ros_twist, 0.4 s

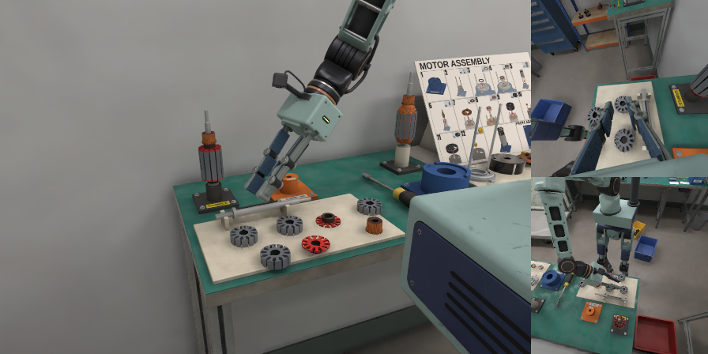R 481 187 100, -21 65 -73, 95 30 -1, 29. Base. Camera -102 312 362, 90 -21 -38, -24 -97 -4

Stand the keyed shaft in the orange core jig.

twist: {linear: {x: 0.120, y: -0.033, z: -0.066}, angular: {x: 0.24, y: 0.06, z: -0.42}}
gripper: {position: 0.029}
cmd_vel: {linear: {x: 0.000, y: 0.000}, angular: {z: 0.000}}
